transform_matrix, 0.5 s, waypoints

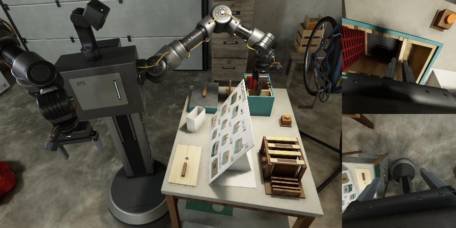R 457 -10 311, 0 0 -100, 0 -100 0, 110. L -8 792 124, 0 0 -100, 96 -28 0, 18. Base. Camera 957 297 846, -77 0 -64, 9 99 -10
right matrix: 1.000 0.000 0.000 0.457 0.000 -1.000 0.000 -0.010 0.000 0.000 -1.000 0.311; gripper: 0.110
left matrix: 0.278 0.961 -0.001 -0.008 0.961 -0.278 -0.005 0.792 -0.005 0.000 -1.000 0.124; gripper: 0.018
base: 0.000 0.000 0.000

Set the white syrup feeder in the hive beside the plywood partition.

right matrix: 1.000 0.000 0.001 0.457 0.000 -1.000 -0.001 -0.010 0.001 0.001 -1.000 0.311
left matrix: 0.277 0.961 -0.006 -0.008 0.961 -0.277 -0.003 0.793 -0.004 -0.005 -1.000 0.160
base: 0.000 0.000 -0.001
